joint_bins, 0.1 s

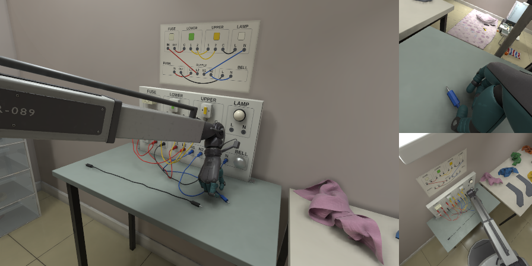R joints 2 77 263 -25 -100 168, 716 -127 796, 22 -26 -94, -94 -31 -14, 11, tips 17 27 104, 18 69 105, 6 37 87, -8 31 78, -18 32 70. Torso joints 667. Base. Camera 239 -446 1191, 70 65 -29, 70 -71 8

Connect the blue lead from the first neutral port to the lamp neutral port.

129 127 131 128 129 127 32 128 128 128 128 128 128 128 128 128 128 128 128 128 128 128 128 128 128 128
